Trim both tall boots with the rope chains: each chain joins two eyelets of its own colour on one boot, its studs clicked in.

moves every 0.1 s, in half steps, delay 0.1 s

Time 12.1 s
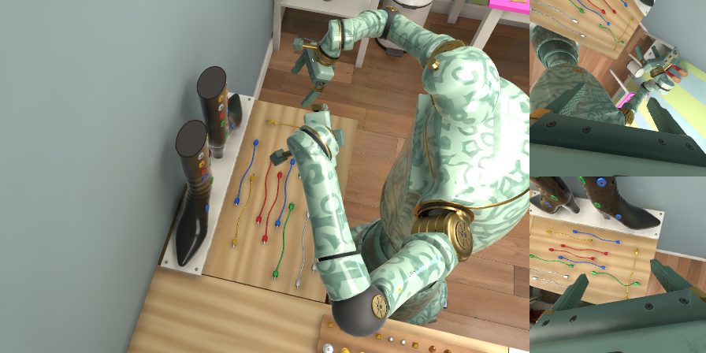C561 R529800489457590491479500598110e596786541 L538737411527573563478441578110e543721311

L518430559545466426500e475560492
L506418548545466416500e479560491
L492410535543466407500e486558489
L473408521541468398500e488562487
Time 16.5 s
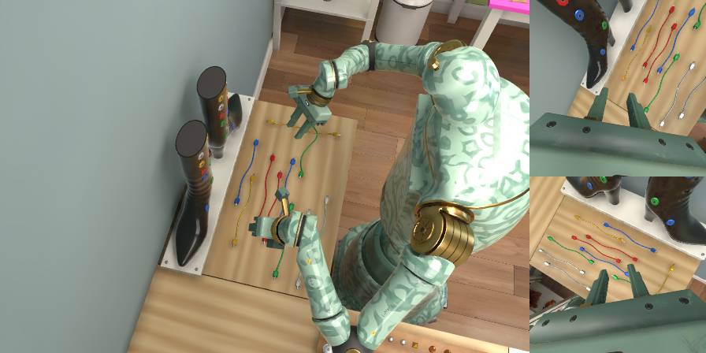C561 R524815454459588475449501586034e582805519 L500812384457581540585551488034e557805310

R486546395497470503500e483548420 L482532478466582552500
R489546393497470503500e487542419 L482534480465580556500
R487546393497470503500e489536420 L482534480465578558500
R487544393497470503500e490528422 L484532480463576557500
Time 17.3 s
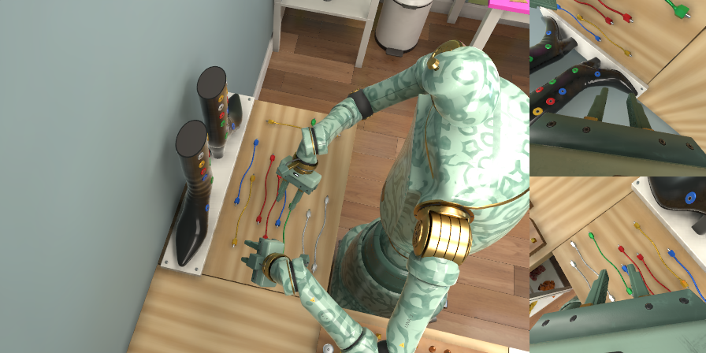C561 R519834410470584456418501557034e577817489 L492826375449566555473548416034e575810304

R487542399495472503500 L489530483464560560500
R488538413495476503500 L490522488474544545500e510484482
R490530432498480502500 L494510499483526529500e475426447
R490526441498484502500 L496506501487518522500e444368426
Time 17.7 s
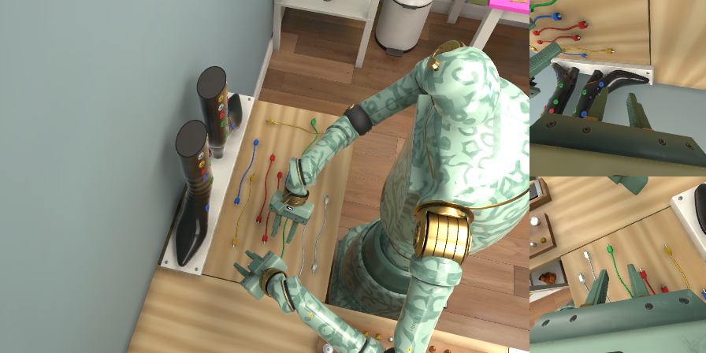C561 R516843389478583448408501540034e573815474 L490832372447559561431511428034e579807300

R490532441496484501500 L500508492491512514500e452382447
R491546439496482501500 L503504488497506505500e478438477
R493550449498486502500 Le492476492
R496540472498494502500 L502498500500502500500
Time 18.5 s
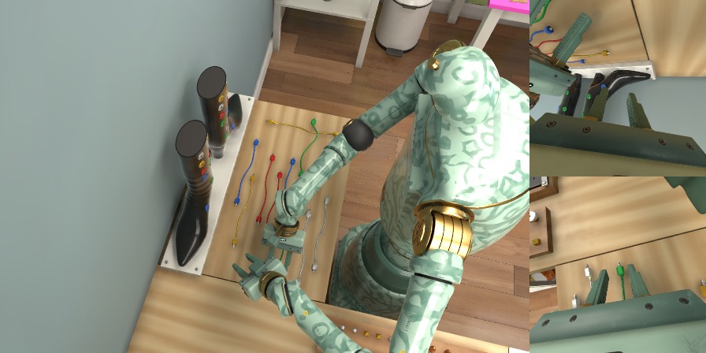C561 R514856373486581443403501526034e571811458 L490833371447558562425501434034e570785289

hold
hold
hold
L502498500
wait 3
R500514498500496502500
R499530496502494502500
R499538494502494500500
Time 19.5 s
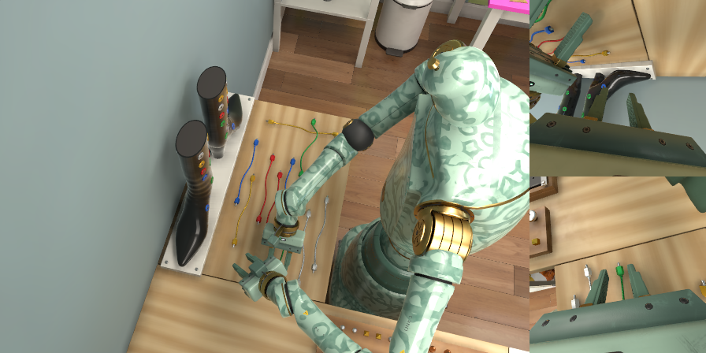C561 R513857373486581443403500525034e571811457 L490833371447558562425501434034e570785289

R499536496500494500500e490488490
R498522498
hold
R502502498
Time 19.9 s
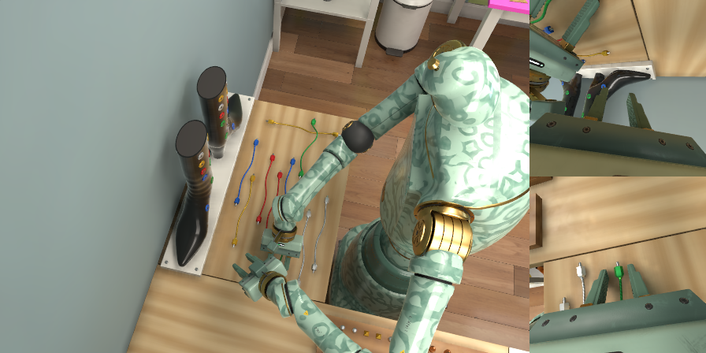C561 R513863372488581443402500521034e570810455 L490833371447558562425501434034e570785289

hold
hold
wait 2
R500500500500500500466 L502500500500500500526
hold
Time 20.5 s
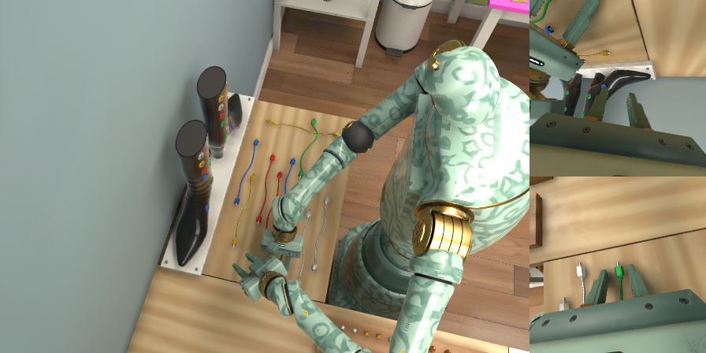C561 R513863372488581443402500521034e570810455 L490833371447558562425501434034e570785289

R500498500
R500496502 L500498500
R502484511500502500500
R505468522500504500500
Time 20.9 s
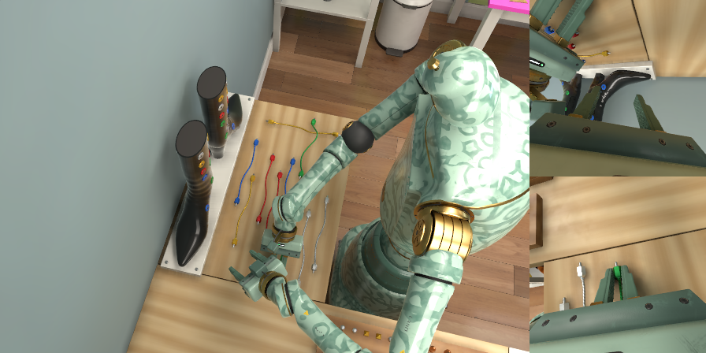C561 R513863372488581443402500521014e570810455 L490833371447558562425501434060e570785289

R510448539500512500500
R512432556500522500500
R515422571500532500500
R515420579500536498500
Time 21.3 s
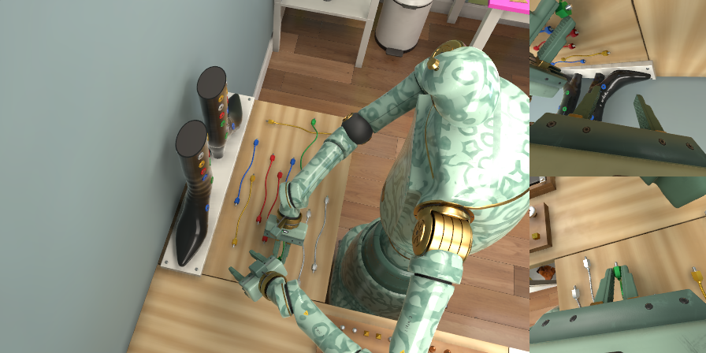C561 R515852380482581445405500530014e572813467 L490833371447558562425501434060e570785289

R517418583500540498500
R517420583500542498500
R516424585500542500500
R517430590500542500500
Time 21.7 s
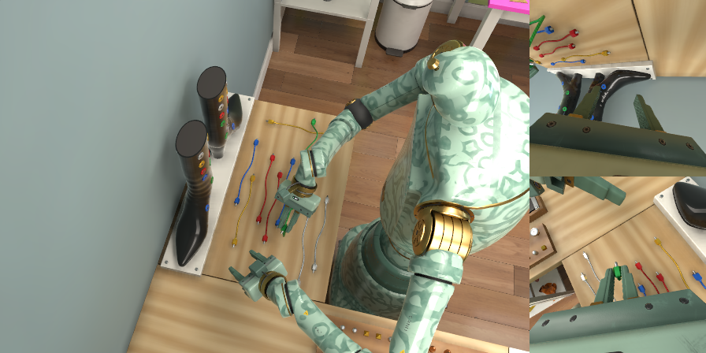C561 R519835399467581452418500557014e575816481 L490833371447558562425501434060e570785289

R518436596500544498500
R518442594500542498500 L502500502
R515446581500534500500 L504500509
R511454560500526500500 L510502521
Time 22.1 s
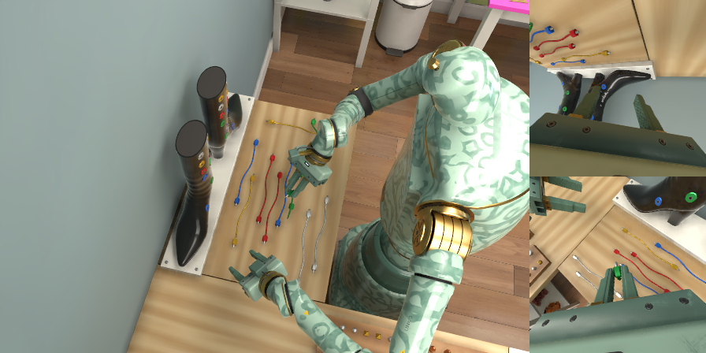C561 R523820419454581464440501580014e577816492 L490833372447558562425501434060e570785289

R506460536502518498500 L520506549
R502466517 L532508577
R501466506 L541510595
R500462502 L545510604e503594568
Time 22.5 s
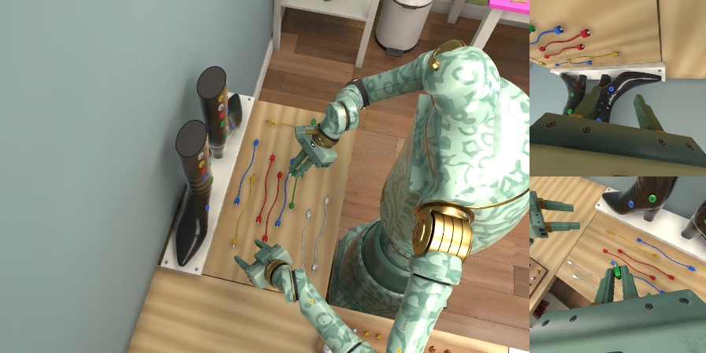C561 R525812428450582471451501587014e574812496 L494834382447558562425501434060e570795294

R498450508500502500500 L544510606e505592581
R496438518498506500500 L546512608e507586590
R491428531498510500500 L545510610e510576596
R485426540500514500500 L546512608e513566599
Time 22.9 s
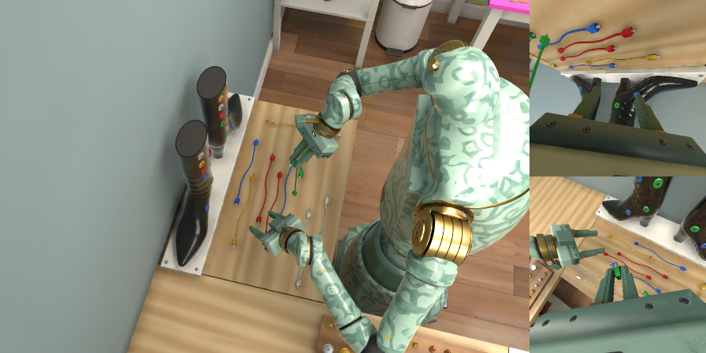C561 R524801430450582472452501588014e567803498 L504837405447558562425501434060e571814311

R480440545500520500500e468412550 L548512609e516558604
R476462546500522500500e485430548 L546512606e521548603
R473480547500522500500e499460534 L544510606e522538603
R473492547500524500500e505482524 L541510603e519528598
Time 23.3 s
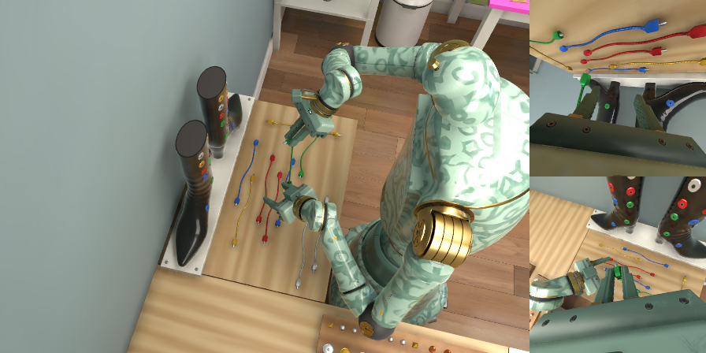C561 R520789439446582479465501594014e560787508 L514839429446558562425501434060e575827333

R474500545500524500500 L521508591e506516585
R476500542502522500500 L499504578e492506574
R481500533502516500500 L488502565
R487498524500512502500 L488500553
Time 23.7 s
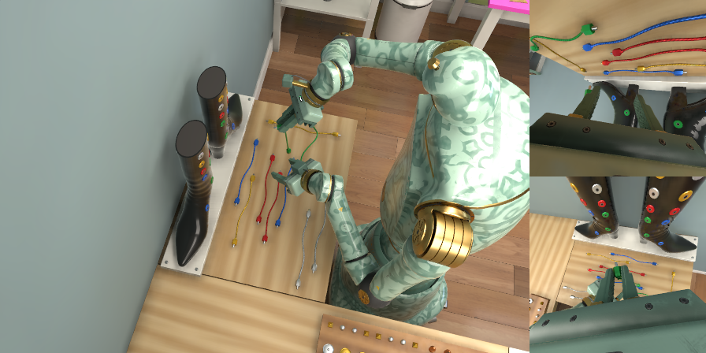C561 R514788449444582489482501598014e562783513 L518841450446558562425501434060e576831353

R493498513500508502500 L505496542
R499500506 L520494531
L519496518
R500498500 L512498511
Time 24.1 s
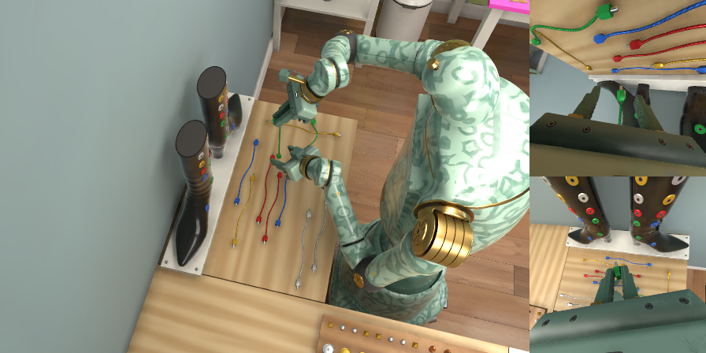C561 R512788453443582493488501599014e562783514 L519841460447558562425501434060e575831362

hold
hold
hold
hold
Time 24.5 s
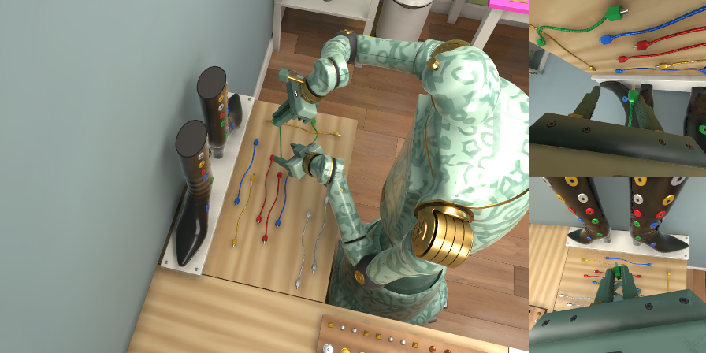C561 R512788453443582493488501599014e562783514 L520841461447558562425501434060e576831364

hold
L500500498
hold
hold
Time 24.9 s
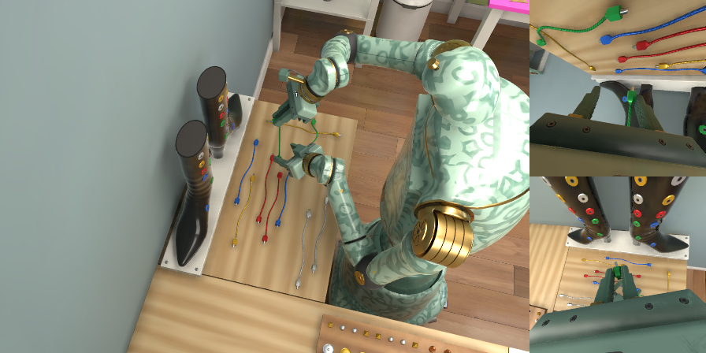C561 R512788453443582493488501599014e562783514 L520841461447558562425501434060e576831364

hold
hold
hold
hold
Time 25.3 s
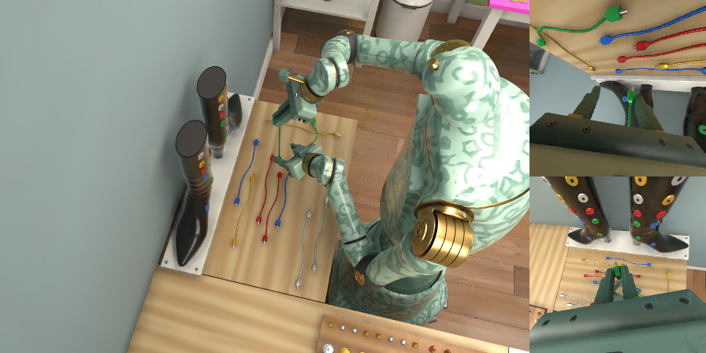C561 R512788453443582493488501599014e562783514 L520841461447558562425501434060e576831363

hold
L500500500500500502460
L500500500500500502460
L502498498500500500460
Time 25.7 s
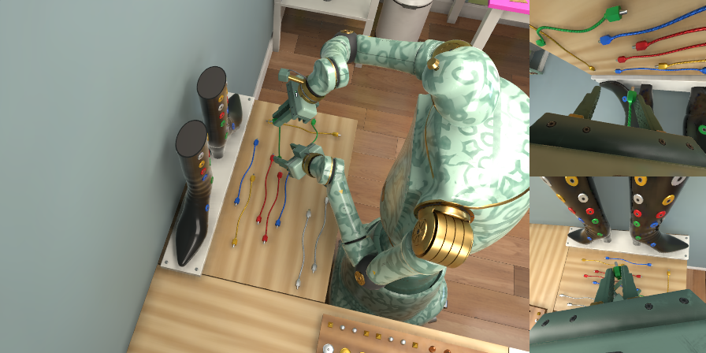C561 R512788453443582493488501599014e562783514 L520841461446558562425501434046e576831363

L502498498500500500480
hold
L500500500
hold
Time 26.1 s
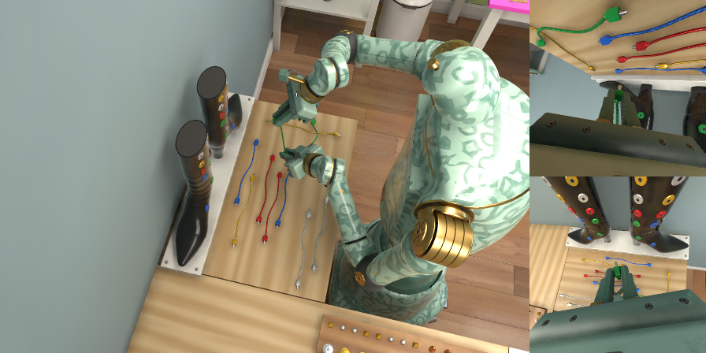C561 R512788453443582493488501599014e562783514 L520841461446558562425500434012e576831363

hold
hold
hold
hold
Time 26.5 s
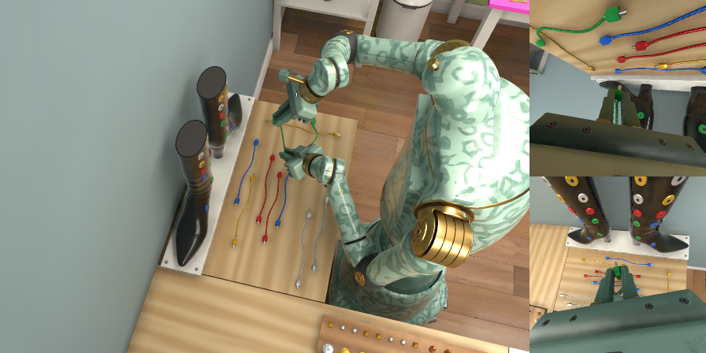C561 R512788453443582493488501599014e562783514 L520841461446558562425500434012e576831363

hold
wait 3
R500504502500502500500 L497496497506494491500
R495512505500504500500 L492492492513486480500
R489524512500506498500 L483486486522472466500e529504525
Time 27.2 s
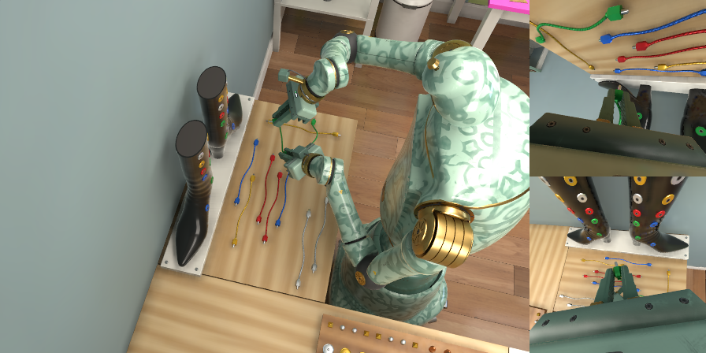C561 R511789453443582493489501599014e562783514 L519840460447558562427506432012e576831364

R484532517500508498500 L474482480531460452500e539502539
R481538520500512500500 L469480475535452442500e524498540
R481542522500512500500 L467480472538448439500e498496528
R478544524500512500500 L466478470538444437500e482494519
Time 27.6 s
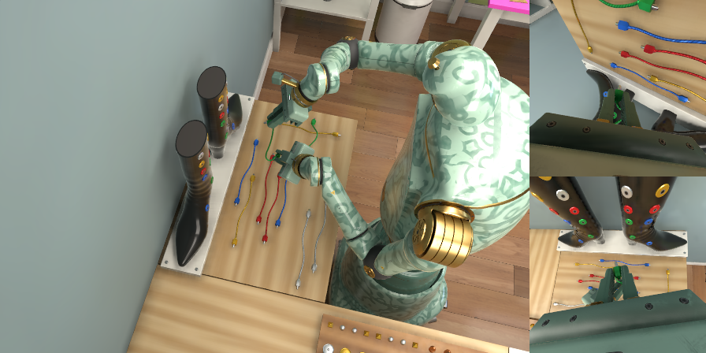C561 R508796457443582497496501600014e565789513 L513837456451563560462547420012e582831370

R478544524500512500500 L468478470536442438500e474490517
R479542522500512500500 L469478473534442438500e472488516
R479542522500512500500 L467478472532440437500e468488516
R479544522500512500500 L467478472532438437500e464486515
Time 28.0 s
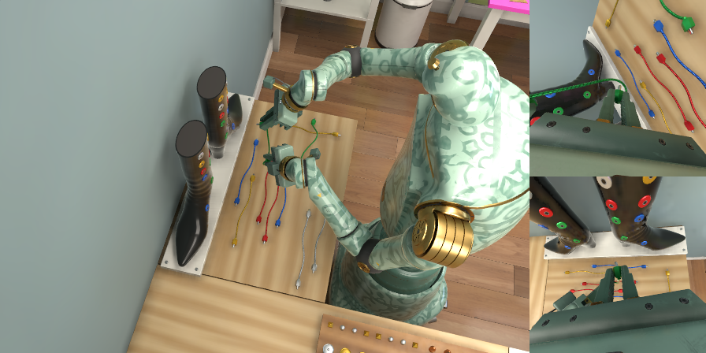C561 R502807463444583503507501600014e570798512 L505832448458570558533571438012e575829375

R479544522500512500500 L469480473530436439500e471486520
R480544524500514500500 L470478471528434439500e471484520
R480542524500514500500 L471478473527434440500e464482513
R479542522500512500500 L471478475527432442500e459480508
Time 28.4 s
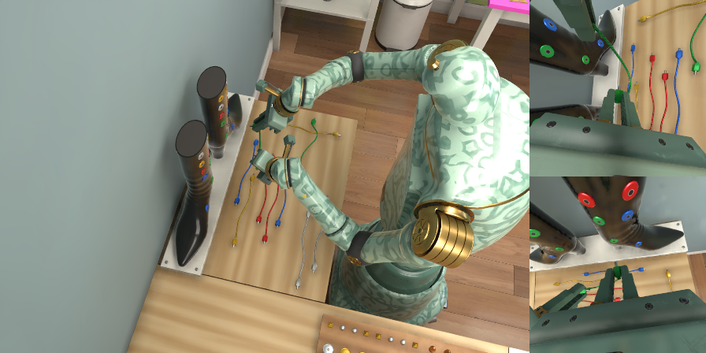C561 R497816467445583508515501599014e572801512 L499828443463575555579557476012e570826378

R479542522502512500500 L469478473525432444500e458480505
R479542522500512500500 L471476473522432445500e460478506
R481540520500510500500 L473478476519434449500e465478511
R486530517500508500500 L479482483514448462500e474482509
